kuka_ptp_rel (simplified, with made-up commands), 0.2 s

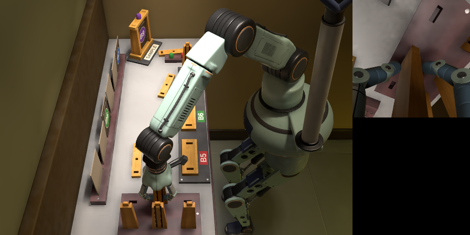R joints -43 37 88 -8 49 -42, 396 378 87, 0 -1 -100, 0 100 -1, 35, tips 0 -25 147, 22 13 146, -22 13 147. Torso joints 269. Base. Camera 336 952 1095, 0 -66 -75, -100 0 -1

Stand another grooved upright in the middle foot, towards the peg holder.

PTP_REL {A1 -0.02, A2 0.26, A3 -0.12, A4 -0.02, A5 -0.12, A6 0.04}
GRIP(34.1)
